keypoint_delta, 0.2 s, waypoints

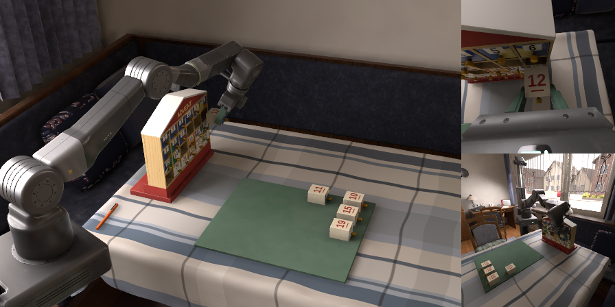R -76 961 1824, -43 88 19, 40 0 92, 45. Base. Camera 1134, -2 52 85, 100 5 0

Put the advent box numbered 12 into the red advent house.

R479500508501500504497500496 B500500500
